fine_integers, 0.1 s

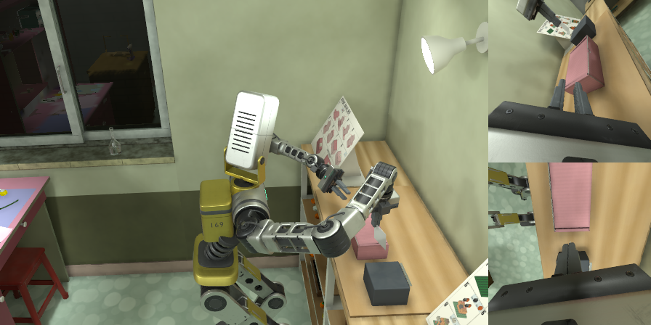R 456 -188 184, 2 13 -99, 99 15 4, 0. L 429 80 117, 39 -90 -20, -44 2 -90, 17. Base. Camera -16 -1353 1121, 4 86 -50, 100 -7 -4
45609,-18795,18374,-19924,-23299,-1661,0,42936,7983,11733,-9621,22372,-19815,1739,0,0,0

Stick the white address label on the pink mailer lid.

45072,-17238,18247,-16670,-24719,-3001,0,43078,7549,11877,-10125,22665,-19438,1739,14,-2,0
